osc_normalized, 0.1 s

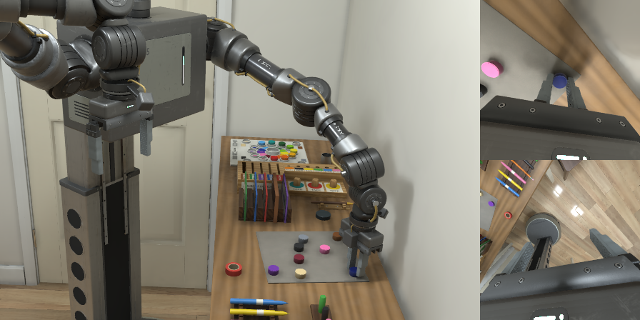R 361 -349 406, 0 0 -100, 0 -100 0, 110. L 647 169 24, 0 0 -100, 91 -40 0, 26. Base. Camera 1106 -1029 833, -53 75 -39, 81 59 5

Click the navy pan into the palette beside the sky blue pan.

[0.000, 0.000, 0.000, 0.000, 0.000, 0.000, -1.00, -0.004, 0.008, 0.056, 0.000, 0.000, 0.000, 1.00, 0.000, 0.000, 0.000]
